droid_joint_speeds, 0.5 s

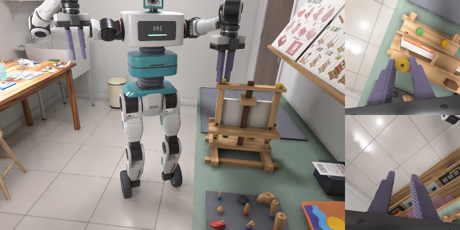R joints 146 88 -107 121 -70 113 -157, 314 -393 1145, 13 3 -99, -25 97 0, 30. L joints 102 12 -87 45 -85 103 -139, 604 137 1096, 0 0 -100, -12 99 0, 26. Torso joints 395. Base. Camera 1403 -365 1379, -84 31 -44, 33 94 3

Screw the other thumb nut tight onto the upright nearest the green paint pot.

[0.00, 0.00, 0.00, 0.00, 0.00, 0.00, 0.00, 0.76, -0.01, 0.00, 0.01, 0.00, -0.01, 0.00, -0.59, 1.00, 0.000, 0.000, 0.000, 0.000]
